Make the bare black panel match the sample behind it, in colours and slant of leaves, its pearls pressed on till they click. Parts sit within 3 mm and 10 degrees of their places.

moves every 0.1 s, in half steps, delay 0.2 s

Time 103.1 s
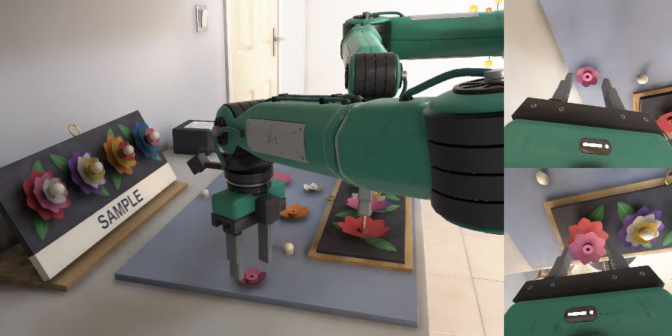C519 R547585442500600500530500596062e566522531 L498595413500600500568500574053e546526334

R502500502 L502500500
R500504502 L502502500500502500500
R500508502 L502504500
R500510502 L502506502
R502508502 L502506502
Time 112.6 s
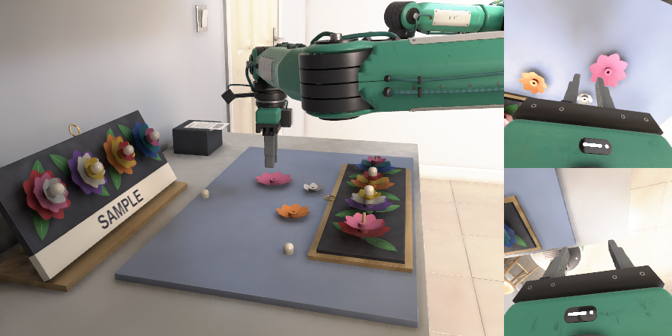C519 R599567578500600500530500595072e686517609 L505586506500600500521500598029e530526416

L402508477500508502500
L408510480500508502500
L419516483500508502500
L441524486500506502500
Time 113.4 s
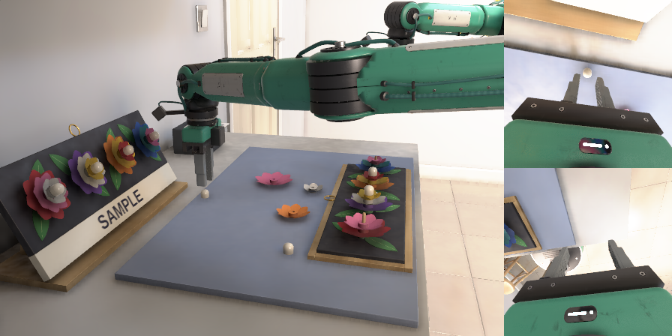C519 R599567578500600500530500595072e686517609 L473594499500600500530500595029e535530429

hold
hold
L504498497
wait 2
L503500495
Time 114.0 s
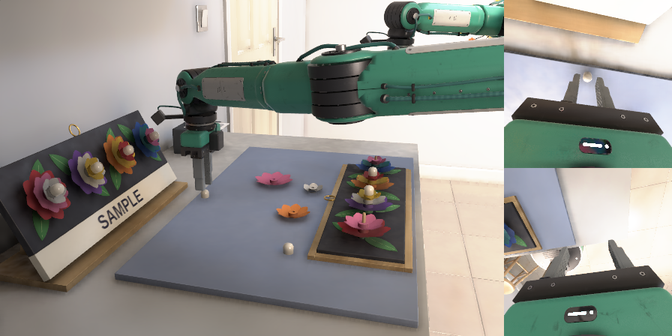C519 R599567578500600500530500595072e686517609 L473595500500600500530500595029e535530429

L503504495
L503506495
L504506497
L504506497
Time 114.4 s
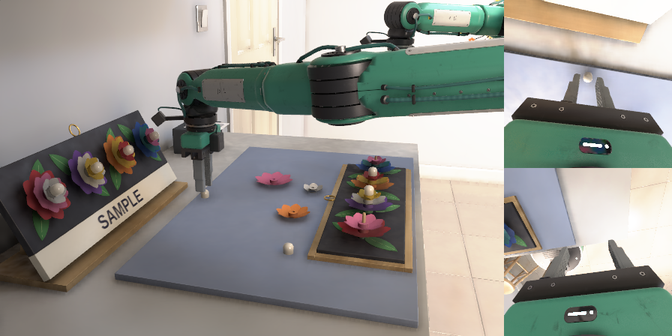C519 R599567578500600500530500595072e686517609 L473596499500600500530500595029e535531429

L504506497
L502506498
L502506498
L501506496
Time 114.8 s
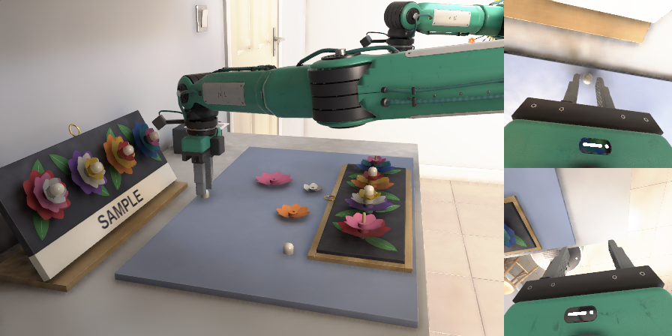C519 R599567578500600500530500595072e686517609 L474598499500600500530500595029e535532430

L501506496
hold
L504498497
L504496497502500500471
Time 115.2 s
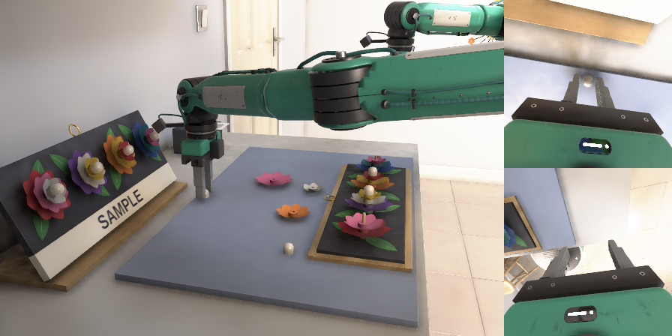C519 R599567578500600500530500595072e686517609 L473600499500600500530500595029e536533430

hold
hold
hold
hold
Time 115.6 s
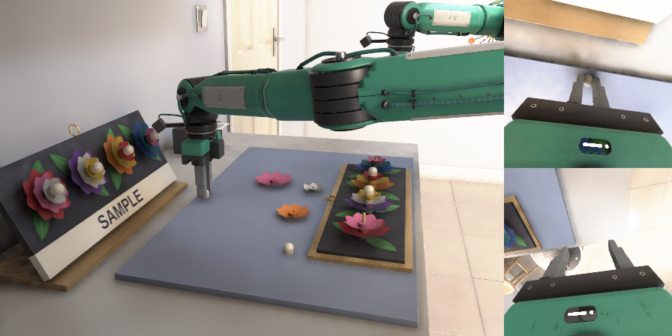C519 R599567578500600500530500595072e686517609 L473599499500600500530500595017e535533429

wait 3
L504498497
hold
hold
L503484495
L508468497
L533456503e487478478
L564454511e482474460
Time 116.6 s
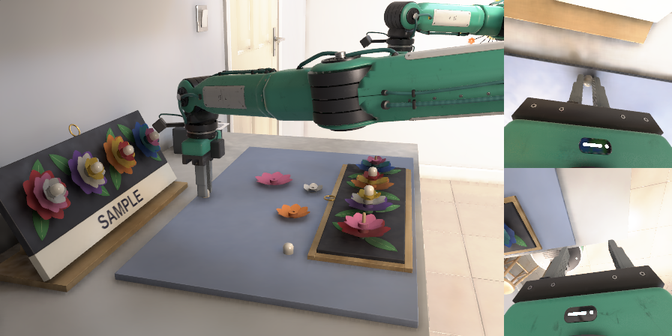C519 R599567578500600500530500595072e686517609 L474598499500600500530500595017e534531428

L585462514e484480458
L597472517e488488469
L601480518
L601484518
